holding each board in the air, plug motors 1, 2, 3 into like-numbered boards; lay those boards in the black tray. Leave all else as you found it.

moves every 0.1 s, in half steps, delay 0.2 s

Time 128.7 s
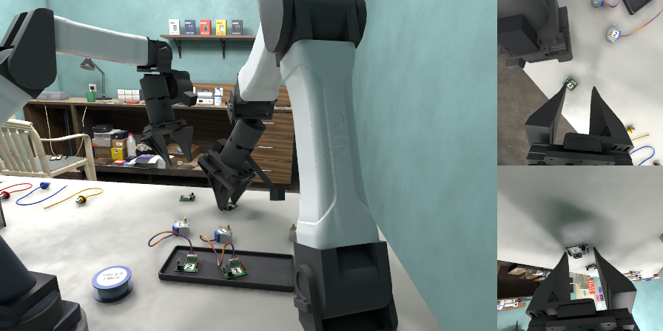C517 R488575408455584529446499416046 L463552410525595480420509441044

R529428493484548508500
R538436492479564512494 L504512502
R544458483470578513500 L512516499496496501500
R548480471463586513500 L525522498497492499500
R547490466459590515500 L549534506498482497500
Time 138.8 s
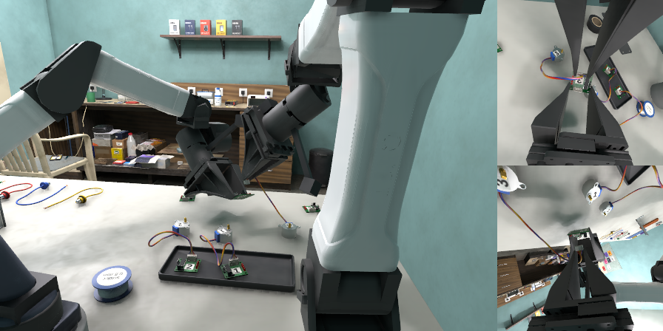C517 R497550386433563539435476428014 L497559382549561437433480429034

R483534504493502500500
R490528499494502499500
hold
hold
hold
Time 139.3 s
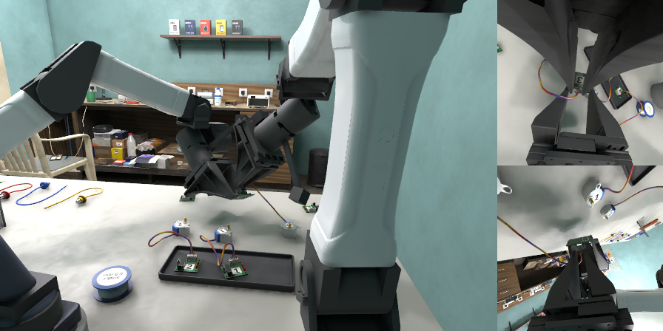C517 R494555387432564537436473428014 L497559382549561437433480429034

R499512496 L501510494496502501500
R500510493497500499500 L502506496498500501500
hold
R499510491
R499510491
R499512488496500501500 L501506497
R501520483492500498500 L503498501498500497500
R502528474486502497500 L502492503497498495500
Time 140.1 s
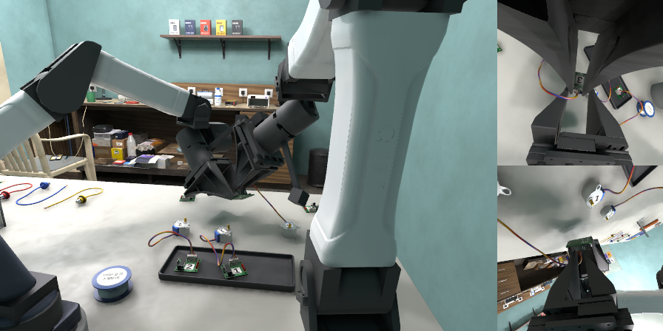C517 R494556387432564537436473428014 L497559382548561437433480429034

R504528473 L503490505
R504528473
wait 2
R511548440472502494500 L508464512497498485500
R519572406457504490500 L511438524496496476500
R528598361437506484500 L510404534497494466500
R539618316415506477500 L513370544496492455500
R551636272391508469500 L513336556497490442500
R563648233369506462500 L513310566498488432500
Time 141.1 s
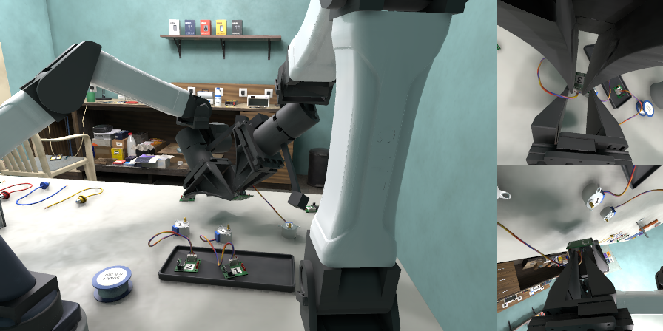C517 R494557386432563537436473428014 L496560383548561437433479428034

R567648228361506457500 L512304569499486429500
R569640231359504454500
R568634234358502452500 L512306569
R564622246365502452500 L511314564499488433500
R551598305397504465500 L514354551500492445500
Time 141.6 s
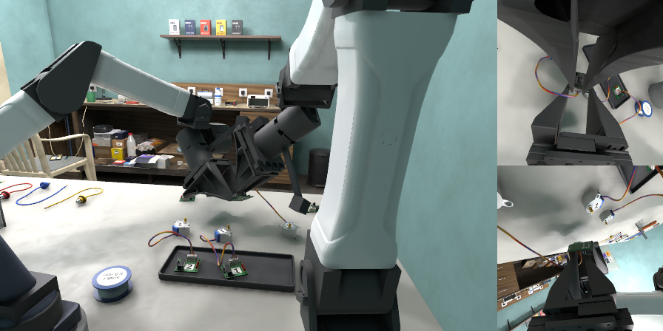C517 R495560384433565536435472429014 L496559383549561437434479428034

R535566379436506480500 L519402536499494462500
R520528443471506493500 L515452519499498477500
R504496495499504503500 L507494507499502491500
R501494502503502505500 L506502506501502494500
R501494502
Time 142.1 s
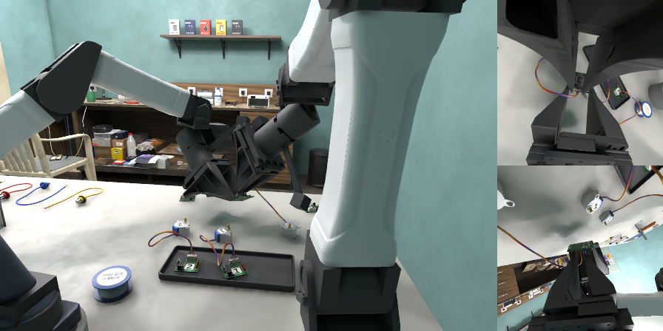C517 R495558385433565534436471429014 L496559382548561437434478428034

L504500507
R502500496499502503500 L504500507
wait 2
R494466523516500506500 L501520497500504500500
R486436548533496510500 L498538489500506507500
R485430553535496510500 L498542487501506509500
R486436548533496510500 L498538489
R492470524516498506500 L499526496499502503500
R497502502501502504500 L501512502501502497500
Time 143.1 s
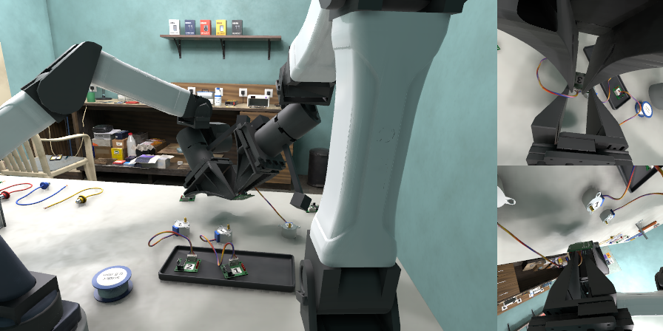C517 R495557386432564536436473428014 L497560382547561437433478429034

R499510498495502503500 L502510503
R498510497 L501510502
hold
L503510501501502497500
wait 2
R499508498498502504510
R499508498498502504504
R503508501498502501500
R502494496498500501500 L501508497497500499500
R504478492 L499508498
R512468485500498500500
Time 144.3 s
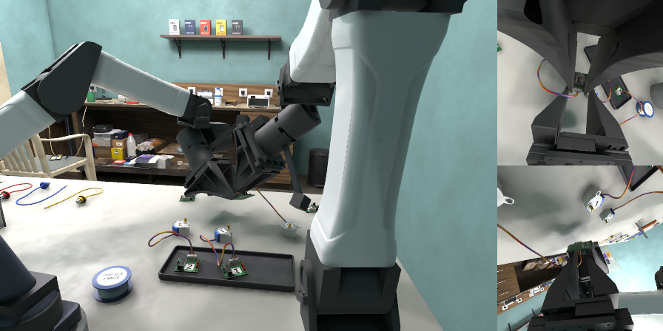C517 R494557386432563536436472428018 L497560382548561437433479429034

R521456477
R534442472 L498508497
R549434472504500502500 L497506495498500501500
R570438482507510503500 L499498491502502503500
R590448488508520502500 L501486487508504504500
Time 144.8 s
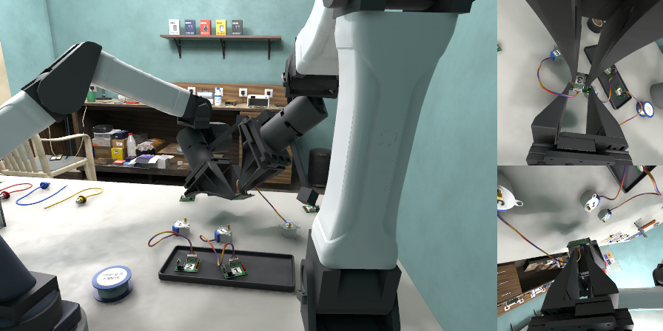C517 R498553384432564536435472429018 L497560382548561437433479429034

R613468490506534501500 L507478474518510509500
R631484495503544501528 L513472458530516513500
R646492504502552499500 L525470433545526518500
R650496509501554497540 L531476412557532520500
R631496506501548497531 L537496401562534521500
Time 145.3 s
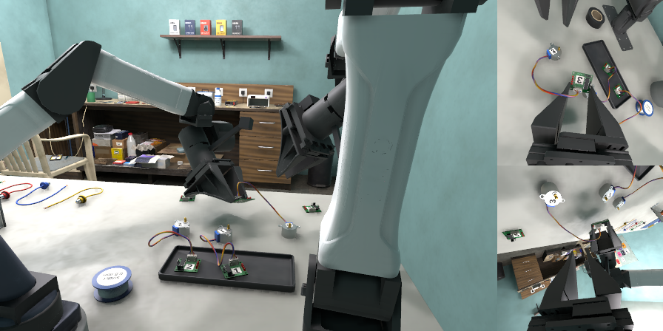C517 R519547383442563551422474443033 L497560379543567439431480430034

R607496506501538497500 L539520400564534520500
R575496508501526497500 L546534407565532515500
R546498508501516497500 L548544417562528507500
L537562432551522505500
L521582445536516507500
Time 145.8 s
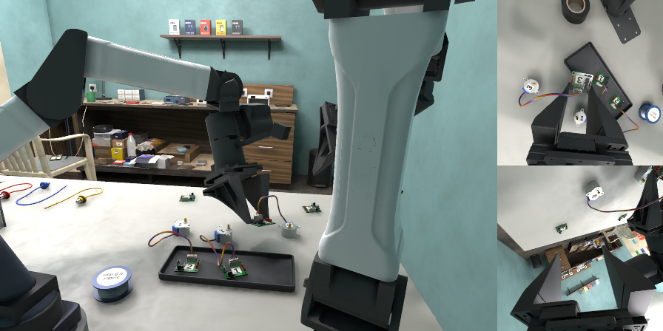C517 R539547383457563565410474466075 L506560358524587457417495444034

L507578467523510509500
L496562483
L497542499507500507500
hold
hold
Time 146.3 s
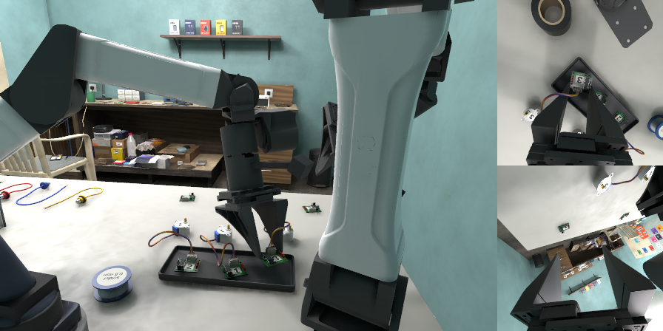C517 R540547383458563565409474467075 L509568347519594470411503454034

hold
L504520509503502501500
L506520513501508497500
L506528516502512496500
L506536516502514496500
L502542513500512500500
L502544511499508503500
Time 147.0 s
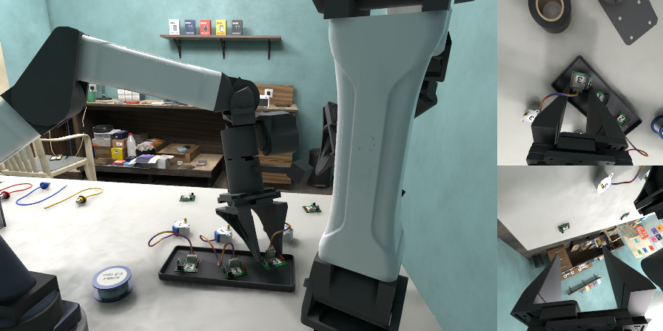C517 R540547383458563565409474467075 L509569348519594471411504455034

L503540505
L500534500498504504500
L499524498
L500520500499502503510
L500520500499502503509
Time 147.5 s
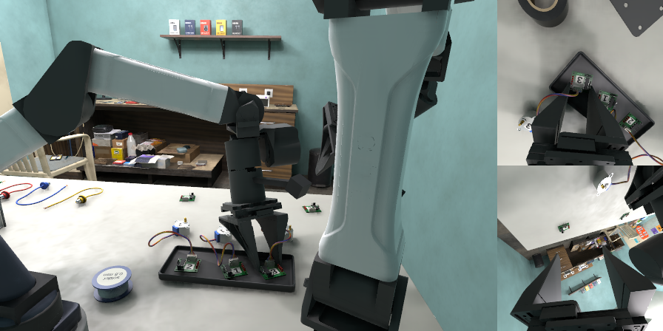C517 R540547383458563565409474467075 L509574349516594470409503459034

L500520500
hold
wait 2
L497496502
L492472506500502500500
L489442509501502497500
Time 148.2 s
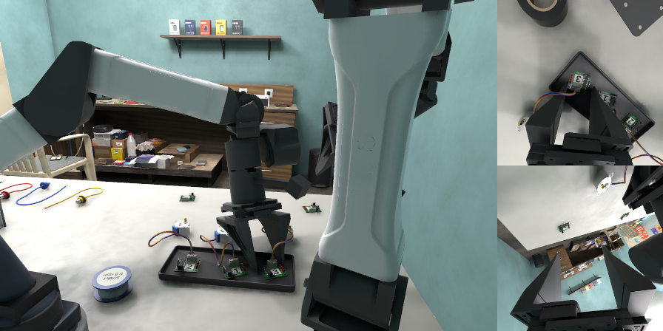C517 R540547383458563565409474467075 L509574349516594470409503460043

L488416515500502493503
L491390530502500484500
L493366548505498475512
L493360569508492468500
L491366585510488465513
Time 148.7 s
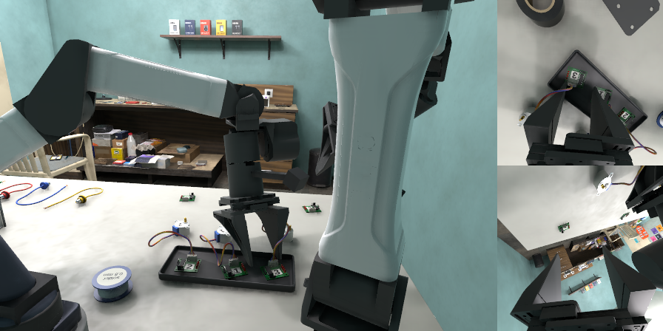C517 R540547383458563565409474467075 L508571349515594470408502460046

L485388594510484467500
L481416591508482476505
L485444575505484482500
L490462550504490488500
L492472524
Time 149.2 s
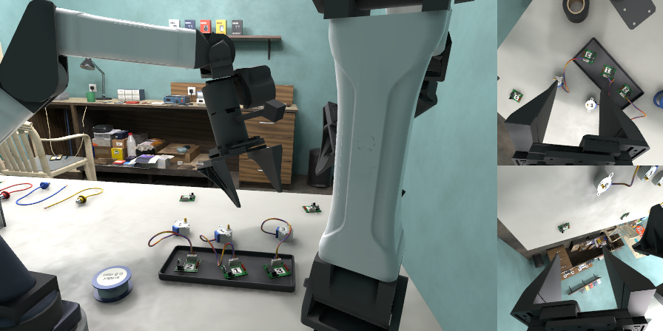C517 R540547383458563565409474467075 L505550364532592477414518453075

L497474509502498492500
L498474501
hold
hold
hold
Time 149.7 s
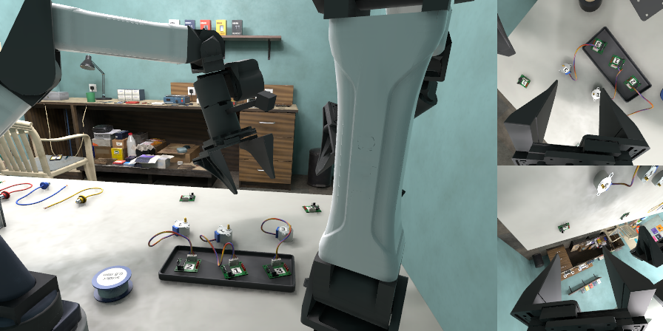C517 R540547383458563565409474467075 L504548371535591480417521449075

hold
hold
hold
hold
hold
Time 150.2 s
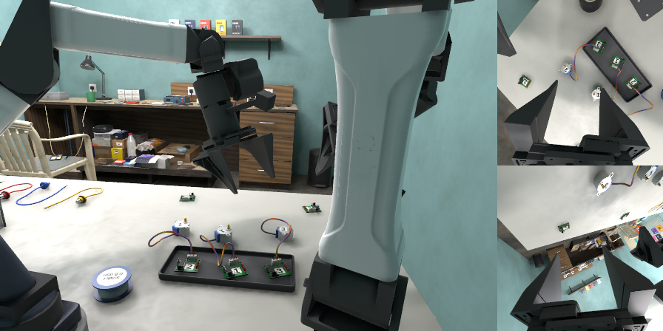C517 R540547383458563565409474467075 L504548371536591480417522449075

hold
hold
hold
hold
hold
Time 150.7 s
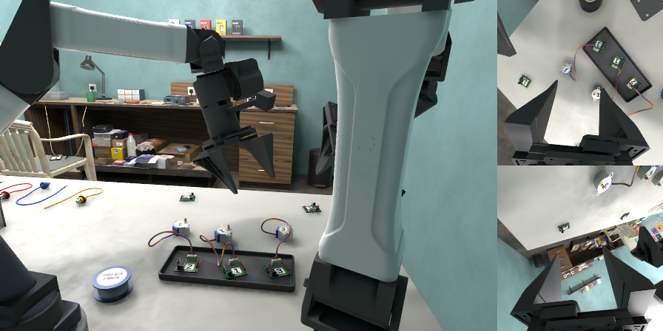C517 R540547383458563565409474467075 L504548371536591480417522449075

done
